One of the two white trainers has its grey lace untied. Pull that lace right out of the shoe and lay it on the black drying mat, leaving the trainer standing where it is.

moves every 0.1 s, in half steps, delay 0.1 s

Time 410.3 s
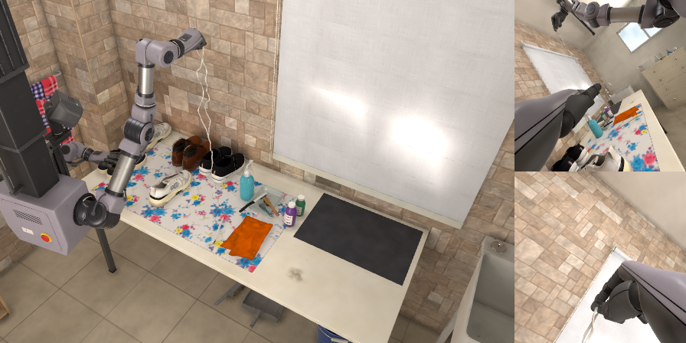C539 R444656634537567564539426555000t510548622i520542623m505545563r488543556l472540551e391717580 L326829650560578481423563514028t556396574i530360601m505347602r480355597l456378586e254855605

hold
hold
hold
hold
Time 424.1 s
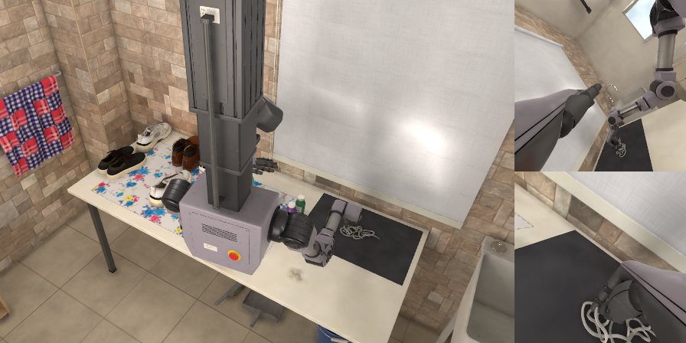C539 R615879619490599499542505591000t510548622i520542622m505545563r488543556l472540551e566826530 L505803615560578480424563515028t556396574i530360601m505347602r480355597l456378586e433830572

hold
Rt506512496i499489494
Rt505501499i500500499m500500502r500499502l500499502
Rt505481503i502523505m500500506r500499505l500499504
Rt501471502i503535504m500498509r500498509l501497506
Rt505470503i503533503r500498508l500498507
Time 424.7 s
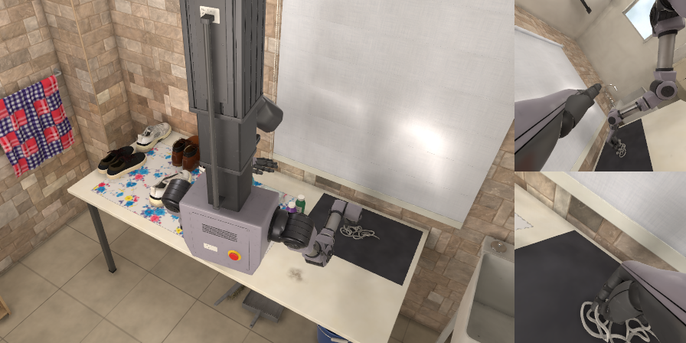C539 R615879619490599499542505591000t511545622i520546623m505545567r488542559l473539553e566826530 L505803615560578480424563515028t556396574i530360601m505347602r480355597l456378586e433830572

Rt503477501i502523500m500500505r500499505l500499505
Ri501508499m500500503r500500502
Rr500500501
Rm500500501
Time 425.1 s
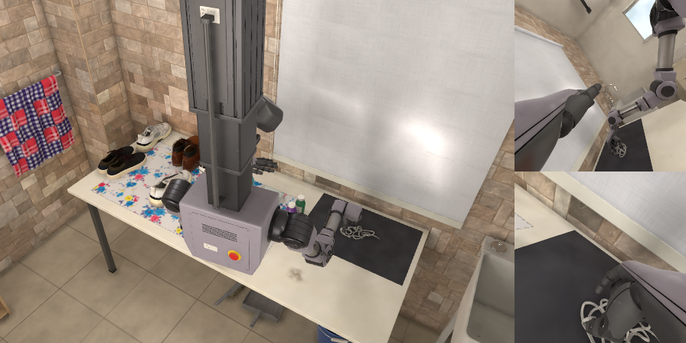C539 R615879619490599499542505591030t515516625i523578626m505544573r489540565l473537559e566826530 L505803615560578480424563515028t556396574i530360601m505347602r480355597l456378586e433830572

hold
R500498500499500502500
R499482497494500503500t500496500i500504500
R497464496488500505500t500493500i501507500
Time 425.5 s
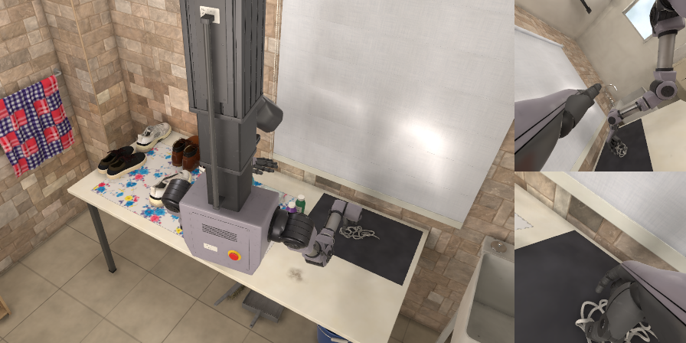C539 R615879619489599498542506591032t515514624i523579625m505543574r489540566l473537559e566826530 L505804615560578480424563515028t556396574i530360601m505347602r480355597l456378586e433830572

R498452495486500506500t500491500i501509500
R498448492487500507500t500499500i500501500
R498440487494500503500t500499500i500501500
R498432483500500500500t500497500i500503500
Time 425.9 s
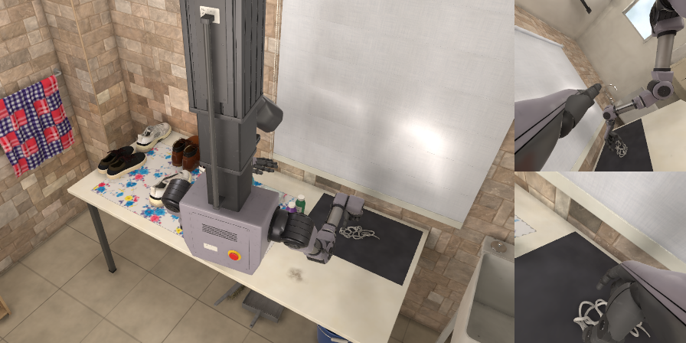C539 R614869617485598490541515590042t515507624i524585625m505543574r489540566l473537559e568824532 L505803615560578480424563515028t556396574i530360601m505347602r480355597l456378586e433830572

R498424478504500497500t500492500i501508500
R498416474506500497500t500490500i501510500
R496414469508500498500t500489500i501511500
R495410463511500497500t500489499i501509500
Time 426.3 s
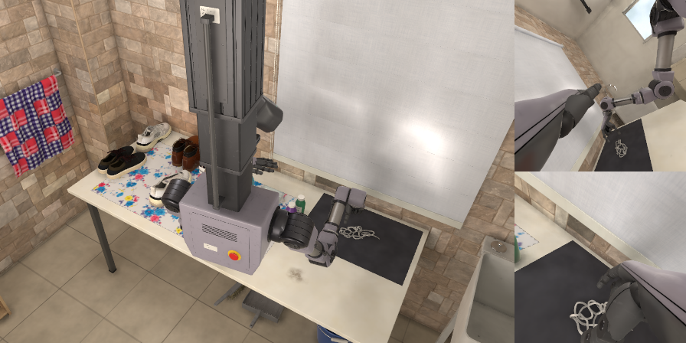C539 R614852612488599494542511590055t515499625i525594626m505543574r489540566l473537559e571826526 L505803615560578480424563515028t556396574i530360601m505347602r480355597l456378586e433830572

R494412456511500497500t500491498i501509499
R491410452512498495500
R490408451512498495500
R491416454512500495500
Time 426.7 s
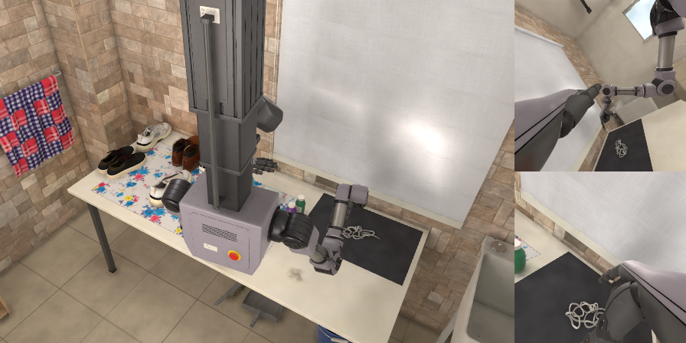C539 R613836605491600501542502591070t515489623i526605625m505543574r489540566l473537559e575827519 L505803615560578480424563515028t556396574i530360601m505347602r480355597l456378586e433830572

R495446472
hold
hold
R500500500
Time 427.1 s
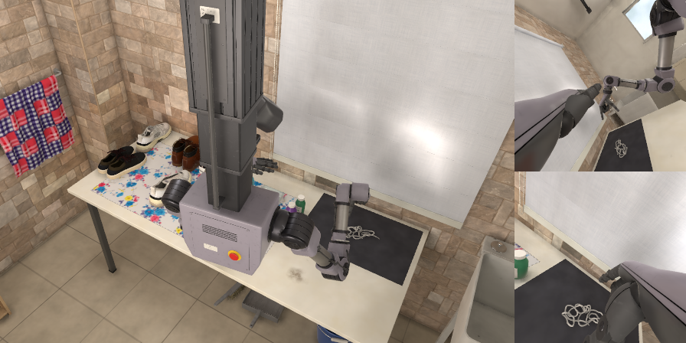C539 R611824599494600507542497591071t515488623i526605625m505543574r489540566l473537559e581825512 L505804615560578480424563515028t556396574i530360601m505347602r480355597l456378586e433830572

hold
hold
hold
hold
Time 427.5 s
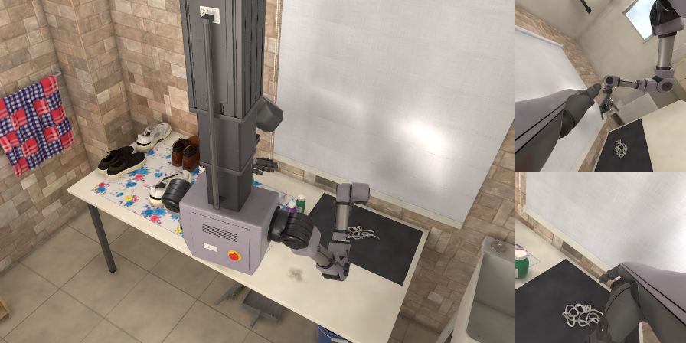C539 R611824599494600506542497591071t515488623i526605625m505543574r489540566l473537559e581825512 L505804615560578480424563515028t556396574i530360601m505347602r480355597l456378586e433830572

hold
hold
hold
hold
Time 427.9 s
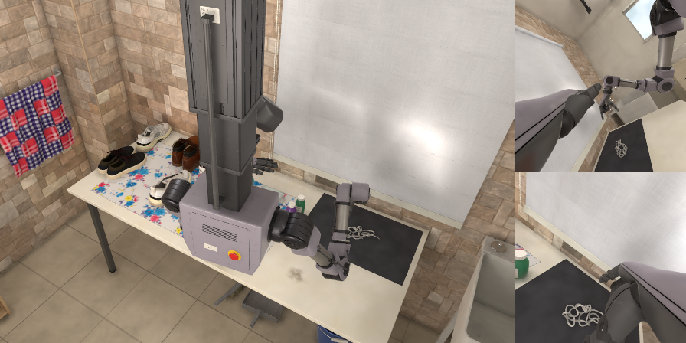C539 R611825599494600506542497591071t515488623i526605625m505543574r489540566l473537559e581825512 L505803615560578480424563515028t556396574i530360601m505347602r480355597l456378586e433830572

hold
hold
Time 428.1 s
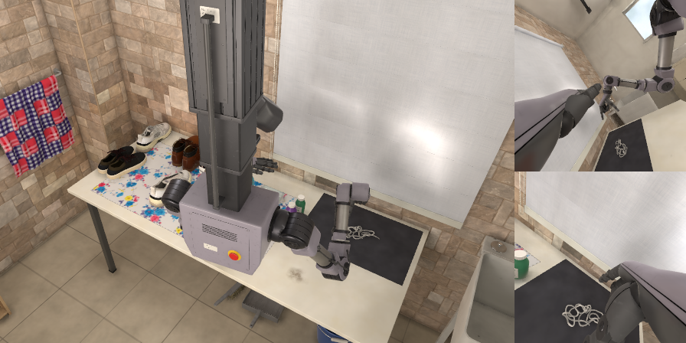C539 R611824599494600506542497591071t515488623i526605625m505543574r489540566l473537559e581825512 L505803615560578480424563515028t556396574i530360601m505347602r480355597l456378586e433830572

hold
hold
hold
hold
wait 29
done
